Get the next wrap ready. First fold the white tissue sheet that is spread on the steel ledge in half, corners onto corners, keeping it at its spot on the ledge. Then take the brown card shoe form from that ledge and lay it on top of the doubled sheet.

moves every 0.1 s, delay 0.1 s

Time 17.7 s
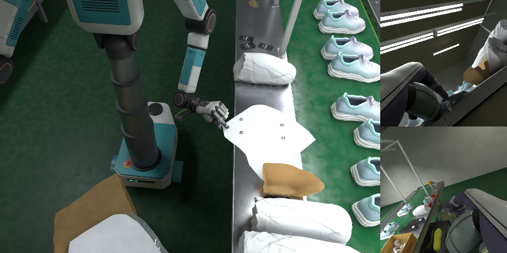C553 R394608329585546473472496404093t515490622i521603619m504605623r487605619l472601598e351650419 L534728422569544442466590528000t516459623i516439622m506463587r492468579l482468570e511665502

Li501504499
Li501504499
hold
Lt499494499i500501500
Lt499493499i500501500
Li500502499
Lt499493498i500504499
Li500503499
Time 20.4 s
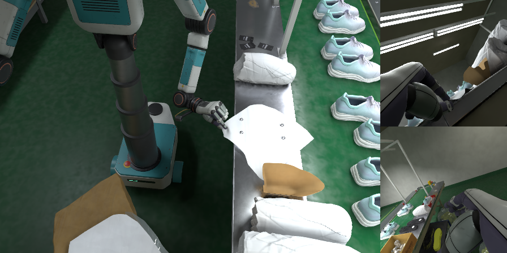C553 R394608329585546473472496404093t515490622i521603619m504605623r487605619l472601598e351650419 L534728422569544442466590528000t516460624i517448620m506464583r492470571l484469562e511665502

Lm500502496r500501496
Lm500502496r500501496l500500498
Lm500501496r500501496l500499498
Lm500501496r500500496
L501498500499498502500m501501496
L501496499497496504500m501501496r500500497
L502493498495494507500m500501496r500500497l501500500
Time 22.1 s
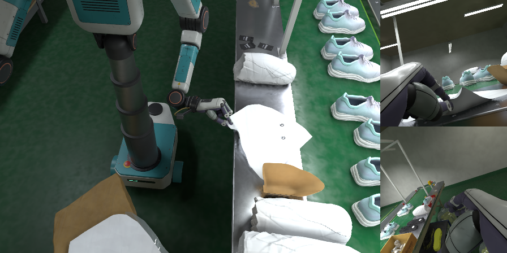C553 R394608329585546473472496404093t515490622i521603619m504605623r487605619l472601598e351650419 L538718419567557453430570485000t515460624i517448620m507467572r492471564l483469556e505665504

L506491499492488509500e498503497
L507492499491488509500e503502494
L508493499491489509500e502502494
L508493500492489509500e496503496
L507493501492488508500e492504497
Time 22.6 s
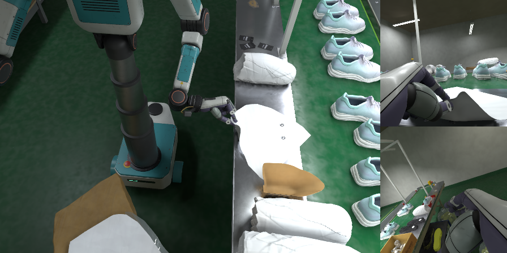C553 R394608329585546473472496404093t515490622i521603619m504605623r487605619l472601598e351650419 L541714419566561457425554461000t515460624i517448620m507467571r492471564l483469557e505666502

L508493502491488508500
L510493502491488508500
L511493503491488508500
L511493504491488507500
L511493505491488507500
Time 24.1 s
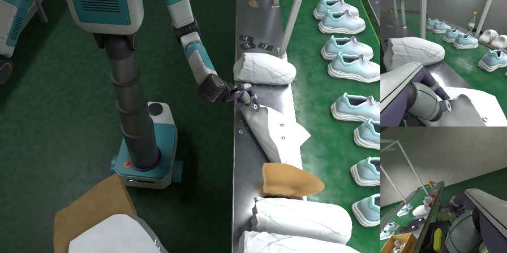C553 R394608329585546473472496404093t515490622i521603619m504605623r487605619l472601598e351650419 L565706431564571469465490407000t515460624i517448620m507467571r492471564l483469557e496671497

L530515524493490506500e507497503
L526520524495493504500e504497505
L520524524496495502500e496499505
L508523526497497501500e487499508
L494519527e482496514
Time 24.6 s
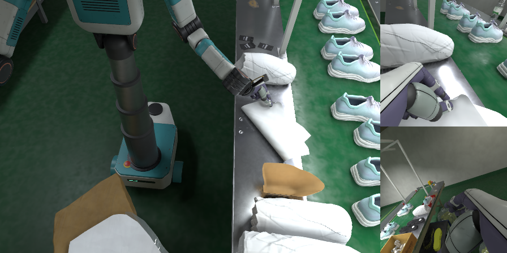C553 R394608329585546473472496404093t515490622i521603619m504605623r487605619l472601598e351650419 L578715442562572470479478405000t515460624i517448620m507467571r492471564l483469557e498670499

L488514524e484494516
L488509518
L493505510
hold
hold
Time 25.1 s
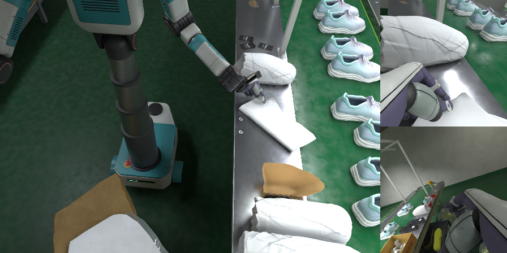C553 R394608329585546473472496404093t515490622i521603619m504605623r487605619l472601598e351650419 L574722453562572469480476405000t515460624i517448620m507467571r492471564l483469557e490667506

L500500500500499500500
hold
hold
L497499502e502497505
L495499504t505466481e503495508
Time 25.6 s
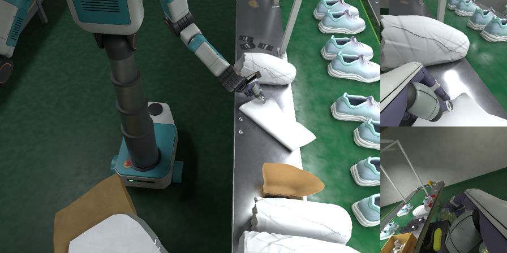C553 R394608329585546473472496404093t515490622i521603619m504605623r487605619l472601598e351650419 L574723453563572470481476405000t515460624i517448620m507467571r492471564l483469557e490667506

Lt503476487i503518491m500500502r500500502l500500502e502496506
L499500501t501495495i500501500m500499506r500499506l500500506
Lt500509498i498487502m500499509r500500509l500499511
Lt500511499i497484503m500497513r499498510l500499507
Lt500513500i497485502m499497510l500499504
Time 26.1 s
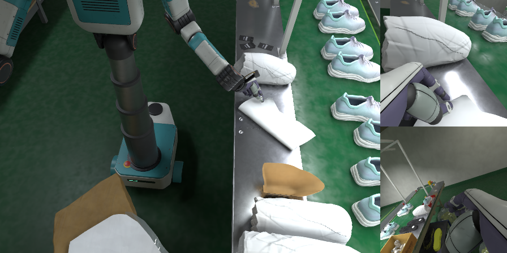C553 R394608329585546473472496404093t515490622i521603619m504605623r487605619l472601598e351650419 L573722454563572470481476405000t515461621i517445621m507466576r492471570l482469562e491666507

Lt500506501i499495501r500499503l500499502
Lt500501500r500499502l500499505
L499497500t500501500m500500501
L497485503t500504500i500497500l500499502e502495509
L495471506t500501500i500499500l500500501e504490516
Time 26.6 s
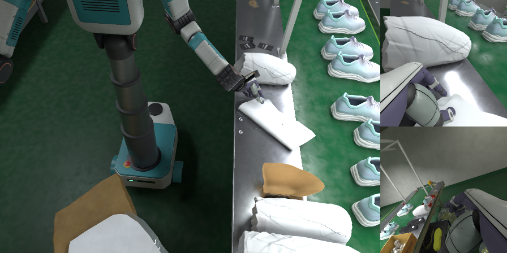C553 R394608329585546473472496404093t515490622i521603619m504605623r487605619l472601598e351650419 L572722454563572470481476405009t515472622i515433623m506463586r491469578l482468570e491666508

L494464507t500503500i500496500l500500501e502489516
L495466506t500506500i500494500e499491513
L497480503
L499494501
hold
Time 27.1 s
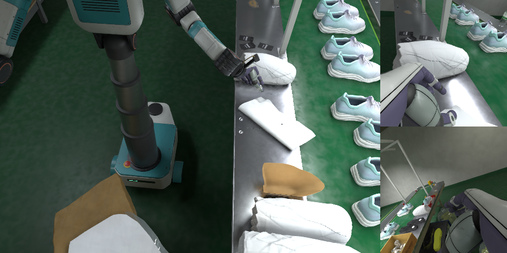C553 R394608329585546473472496404093t515490622i521603619m504605623r487605619l472601598e351650419 L570707457562572470481476405019t515479622i515426623m506463587r491468579l482468570e491662514

hold
Li500499500
Lt500504501i500495500m500499503r500500501
Lt500512502i501486499m499487519r499497513l500499505
Lt500522501i504478497m498468532r497480534l497491521
Lt501522500i504477496m498449530r496446540l491461534
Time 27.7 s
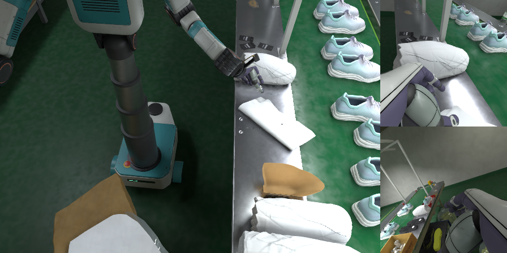C553 R394608329585546473472496404093t515490622i521603619m504605623r487605619l472601598e351650419 L570707457563572470481476405036t515487623i516416623m505456600r491467587l481467574e491662514

Lt501518498m499446516r497432525l492442525
Li503493498m500468505l494448508
Lt500505499m500482500r501478498l497471495
Lm500493499r500492498l499488495
L500499499t500498500i500501501m500500499r500498499l499496498
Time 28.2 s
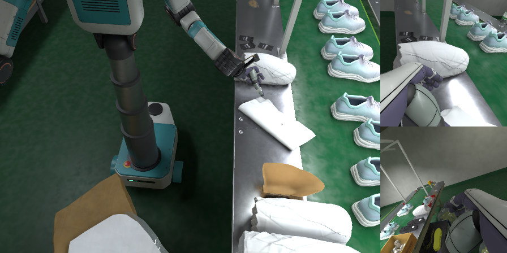C553 R394608329585546473472496404093t515490622i521603619m504605623r487605619l472601598e351650419 L570707457563572470481476405093t515509622i521397619m504398624r488397620l473405602e491662514

L500495491t500495500i500504502r500503499
L500490481t500494500i500505502m500506500r500506499l500501501
L500485469t500492500i500507502m500507500r500508500l500504502e515512478
L501481460t500491500i500509502m500509500r500509500l500506503e520515470
L501482455t500490500i500510502m500510500r500510500l500507503e520516464
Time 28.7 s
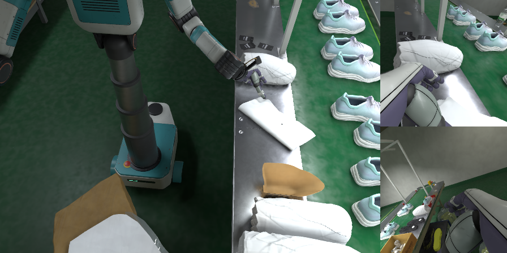C553 R394608329585546473472496404093t515490622i521603619m504605623r487605619l472601598e351650419 L570701444563572470481476405080t515500622i521405622m504405623r487405620l472406602e497667505

L500485454499500499500t500489500i500509501m500511500r500510500l500508503e519515460
L500489454499500498500t499490500i500509501m500511500r500511500l500509503e516514459
L500494455499499497500t499493500i500509500m500511500r500511500l500510503e513512458
L500498454499499497500t500494500i500510500m500510500r500511500l500509502e511509458
L500500452498499497500t500495500i500505500m500505500r500504500l501505501e508507457
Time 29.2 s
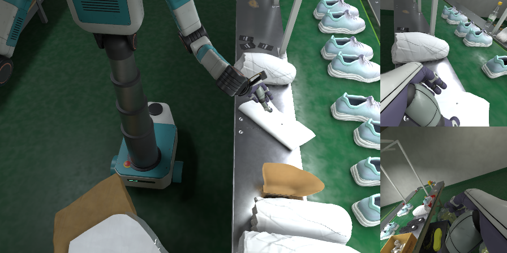C553 R394608329585546473472496404093t515490622i521603619m504605623r487605619l472601598e351650419 L570696419566569470481476405050t515486622i521420623m504422623r488422620l472421607e505674482

L500501452498499496500t500494500i500505500m500503500r500503500l501503500e498508454
L499502452498499496500t500502500i500502500r500502500e491507452
L499503452498500496500t501493498i500508499m500505499l500501500
L499502452498500496500t500501500i500502500m500501500
L500502453498499496500t500498500e494498455
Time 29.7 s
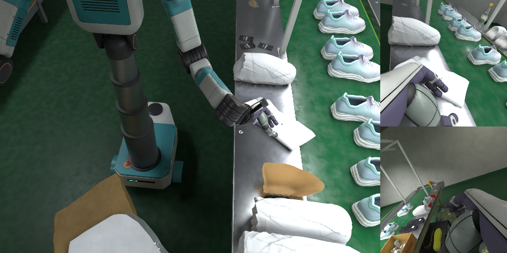C553 R394608329585546473472496404093t515490622i521603619m504605623r487605619l472601598e351650419 L570697392571563468481474405037t516480621i521428622m504428622r488425620l473424607e503676457

L500502454498499497500t500495499i500501500m500501500e490496455
L499502462498500498500t501484496i500507499m500504499
L499501473498500498500t500499500i500499500m500499500
L500500487l500501500
hold
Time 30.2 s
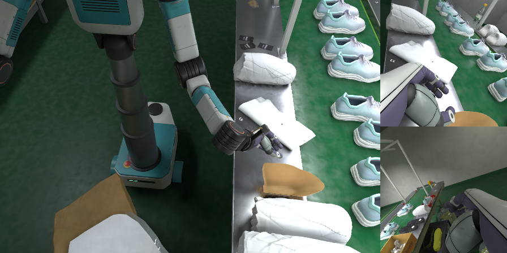C553 R394608329585546473472496404093t515490622i521603619m504605623r487605619l472601598e351650419 L570698374574559468481472406033t515476621i521428623m504427623r488426620l473424607e501674439

hold
Ll500501500
hold
hold
L501505499t500499500r500501500l500499500
L503511497t500494499i500502500m500501500r500503500l500501501
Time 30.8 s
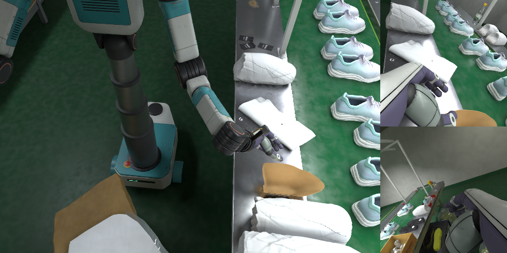C553 R394608329585546473472496404093t515490622i521603619m504605623r487605619l472601598e351650419 L570698374574559467481472406037t515478622i521426623m504426623r488426620l473426607e501674440

L505517494500501500500t500499500i500500501r500502500
L506521492t500497500i500503500m500504500r500504500l500503500
L506521492500501500500t500500501i500501500m500501500l500503500
L505519493t500494499i500504499m500502500r500504500l500504500
L503516494t500499500i500504500m500502500l500502500
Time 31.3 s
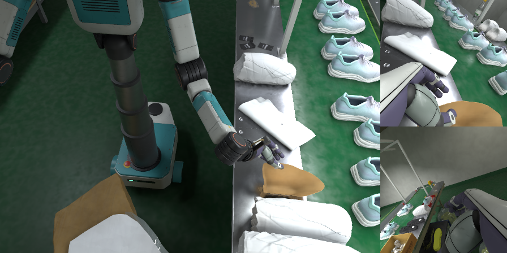C553 R394608329585546473472496404093t515490622i521603619m504605623r487605619l472601598e351650419 L572707371574559467480472406031t515475622i521429623m504429623r488430620l472428608e501672436

L501513494t500497500i500505500m500504500r500503500l500502500
L501511495t500501501i500502500m500502500
L501508496t500496500i500501500r500501500l500501500e496498494
Lt499500500i500501500m500501500
Lt500498500
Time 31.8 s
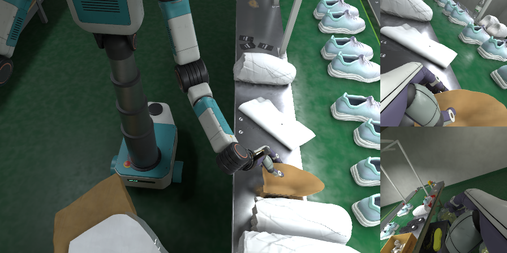C553 R394608329585546473472496404093t515490622i521603619m504605623r487605619l472601598e351650419 L573714368574559467480472406024t515471622i521433623m504432623r488434620l472431608e501671432

L500500501t501493498i500505499m500502499
Lt500498500i500503500m500502500r500504500l500504500
Lt500497501i500504500m500504501r500506500l500505500
Lt499499501m500503501r500506500l500505500
Lt500497500i500504499m500505500r500506500l500505500
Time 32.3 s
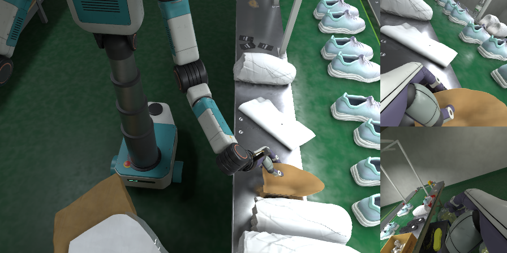C553 R394608329585546473472496404093t515490622i521603619m504605623r487605619l472601598e351650419 L573715368574559467479472406016t515468622i521438623m504435623r488438620l472435608e501671432

Lt500496500i500504499m500506500r500506500l500504500
Lt500496500i500502500r500506500l500505500
Lt500496500i500499500m500505500r500506500l500505500
Lt500496500i500499500m500506500l501505499
Lt500496500i500502500m500506500l501504499
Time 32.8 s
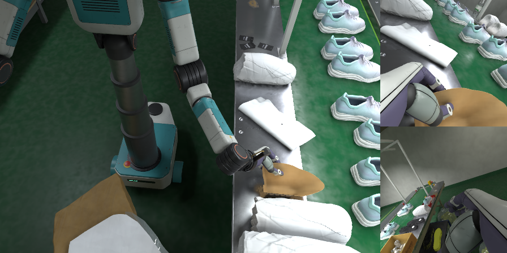C553 R394608329585546473472496404093t515490622i521603619m504605623r487605619l472601598e351650419 L573715368574559467479472406005t515462622i521441622m504443623r488447620l472443608e501671432

Lt500496500m500505500
Lt500495500i500499500m500501500
Lt500500499i500501500l500499500
Lt500496498i500502500m500503499r500502500l500502500
Lt500491496i500506499m500506498l500503500
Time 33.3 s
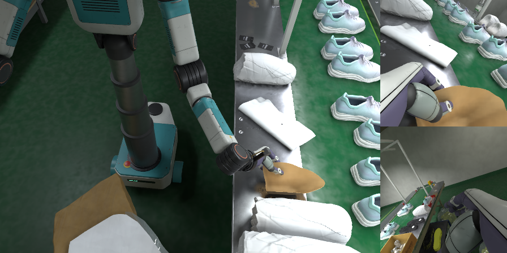C553 R394608329585546473472496404093t515490622i521603619m504605623r487605619l472601598e351650419 L573715368574559467479472406001t515460622i521442622m504446624r488449620l473446607e501671432

Lt501485494i499508498m500507497
Lt501485493
Lt502484493m501507497r500501500l500501500
hold
L500493501t501485494
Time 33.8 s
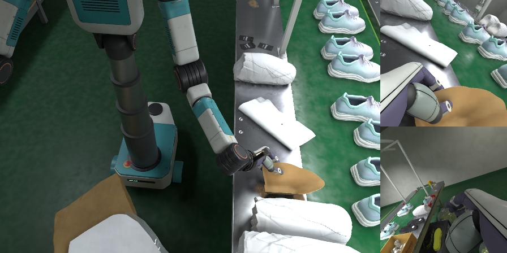C553 R394608329585546473472496404093t515490622i521603619m504605623r487605619l472601598e351650419 L573715368574559467479472406000t515458622i520444621m503448624r488451620l473449606e501671432

L500481503
L500473505
L501471505
L501478503
L500490502
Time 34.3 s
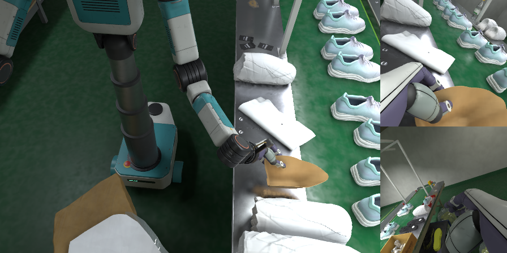C553 R394608329585546473472496404093t515490622i521603619m504605623r487605619l472601598e351650419 L573703369573559466479472406000t515458622i520444621m504448624r488451620l472449606e500672434

L500498501
hold
hold
L502499511500503499500
L504499523500507499500
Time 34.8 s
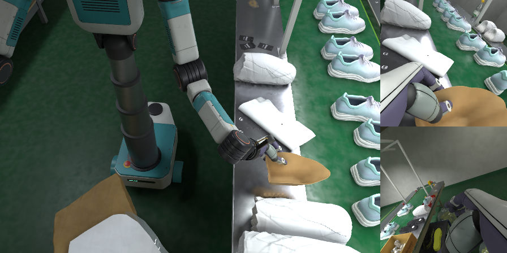C553 R394608328585546473472496404093t515490622i521603619m504605623r487605619l472601598e351650419 L574702371573558465478473406000t515458622i520444621m504448624r488451620l472449606e500673437

L507499537500510500500
L509498546501512500500e505509561
L509499550501514499500e507505568
L510499550501514499500e505499569
L510499550501514499500e504493567
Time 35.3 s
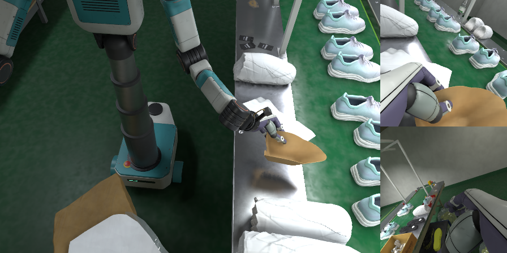C553 R394608329585546473472496404093t515490622i521603619m504605623r487605619l472601598e351650419 L578702395564559450457474414000t515458622i520444621m504448624r488451620l472449606e503676469

L510498549501514499500e504487567
L510499549501514499500e503482566
L510499550501513499500e502476564
L509499550500513499500e501470562
L509500548500513499500e501466558
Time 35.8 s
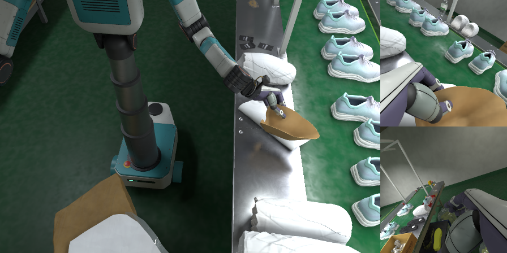C553 R394608329585546473472496404093t515490622i521603619m504605623r487605619l472601598e351650419 L583701421550558436435476428000t515458622i520444621m504448624r488451620l472449606e505665505

L509504542501512500500
L507509534501509500500
L504518522500505500500
L502525512e494500502
L500522504t500486494m501508496
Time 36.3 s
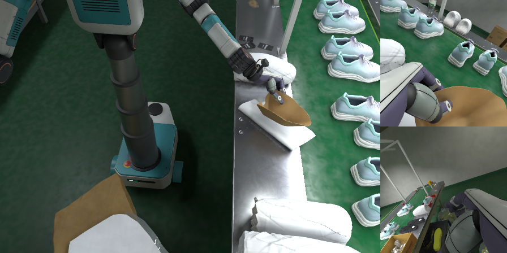C553 R394608329585546473472496404093t515490622i521603619m504605623r487605619l472601598e351650419 L586708436540559430426476438000t515458622i520444621m504448624r488451620l472449606e503655519

L500515502
L500510501
L500507500
hold
hold
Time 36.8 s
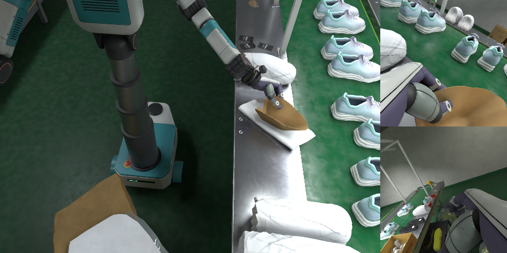C553 R394608329585546473472496404093t515490622i521603619m504605623r487605619l472601598e351650419 L586714437541559430426476437000t515458622i520444621m505448624r488451620l472449606e501657517

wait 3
Lt500489496i500504499m500506497
Lt500496499i500502500m500502499
Lt500501500i500499500m500499500
Lr500499500l500499500
Lt500500499i500499500r500498500l500498500
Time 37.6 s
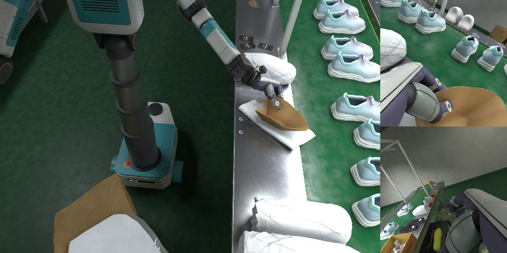C553 R394608329585546473472496404093t515490622i521603619m504605623r487605619l472601598e351650419 L586714437541559430426477437000t516460623i520443622m505447624r488451620l472449606e502657517

Lt500500499i500499500m500499499
Lt500503500i500497501m500497500r500496500l500497501
Lt500507500i500494501m500492499r500493500l500492501
Lt500509500i500491501m500489500r500487500l499486501
L500500501r500491500l500491501
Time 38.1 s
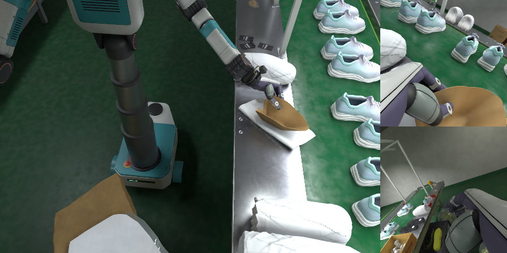C553 R394608329585546473472496404093t515490622i521603619m504605623r487605619l472601598e351650419 L586714437541559430426477437010t516465622i520438623m505441623r488444620l472442608e502657517

Li501497500r500493499l501495500
Li501501500r500496499l500495500
Lm499500499
Lr500499500l499496500
L500499500t500501500m500499500r500499500l500497500
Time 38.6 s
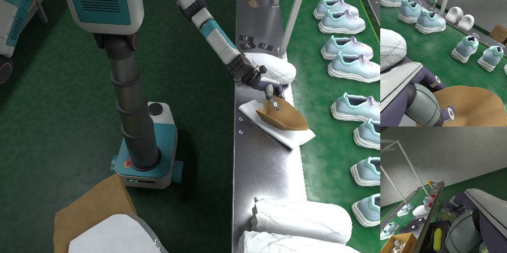C553 R394608329585546473472496404093t515490622i521603619m504605623r487605619l472601598e351650419 L586714437541559430426477437021t515470622i521434623m504435623r488435619l472432608e501657517

L501494503i500499500m500499500
L502487506m500499500r500499500
L503479509t500503500i500497500m500497500r500497500l500498500e506486514
L504473512t500501500i500499500m500499500r500499500l500501500e508481517
L502472511t500504500i500496500m500496500r500496500l501498500e505482516
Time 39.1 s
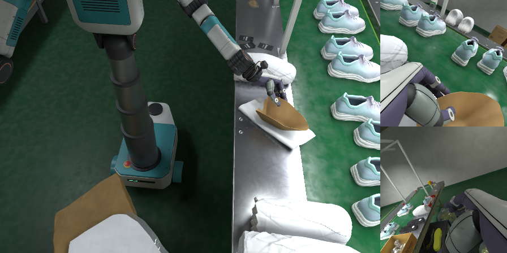C553 R394608329585546473472496404093t515490622i521603619m504605623r487605619l472601598e351650419 L587707440541559430426477437024t515472622i521433623m504432623r487432619l472429608e504652522

L497473507t500501500i500499500m500499500r500499500l500499500e502485514
L488474500t500504500i500496500m500496500r500496500l500497500e497490511
L479475493t500501500i500499500m500499500r500499500l500499500e492495507
L471476487t500504500i500496500m500496500r500496500l500497500e489500503
L468478484t500501500i500499500m500499500r500499500l500499500e488504500
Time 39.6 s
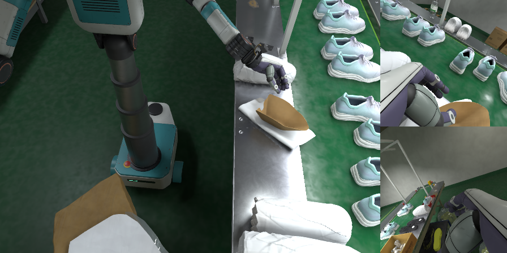C553 R394608329585546473472496404093t515490622i521603619m504605623r487605619l472601598e351650419 L581692440541559430426477437031t515475622i521429623m504429623r487429619l472427608e501647527

L473482486t500504500i500497500m500497500r500496500l500496500
L481487490t500507500i500494500m500494500r500494500l500494499
L490493495t500508500i500493500m500493500r500493500l500493499
hold
L500500500500501500500
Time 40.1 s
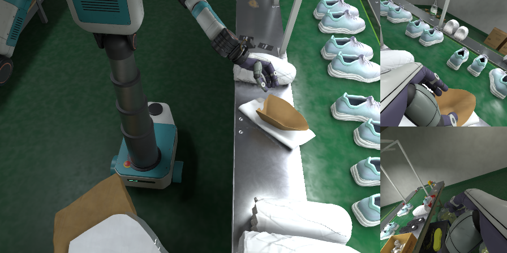C553 R394608329585546473472496404093t515490622i521603619m504605623r487605619l472601598e351650419 L570685435541559430426477437045t515482622i521423623m504422623r487422619l472420607e498649526

hold
hold
hold
hold
hold
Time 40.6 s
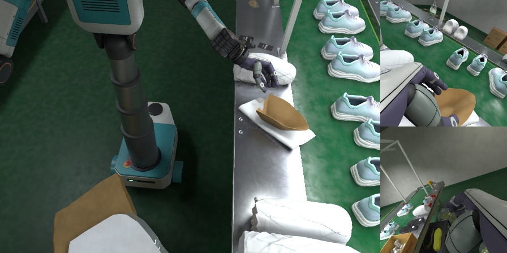C553 R394608329585546473472496404093t515490622i521603619m504605623r487605619l472601598e351650419 L570685435540559430425477438049t515485622i521421623m504420623r487420619l472418606e498649527

hold
hold
hold
hold
hold
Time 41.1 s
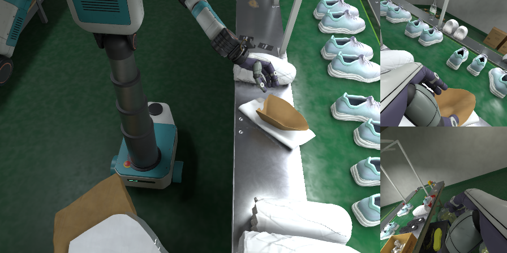C553 R394608329585546473472496404093t515490622i521603619m504605623r487605619l472601598e351650419 L570685435540559430425477438049t515485622i521421623m504420623r487420619l472418606e498649527

done
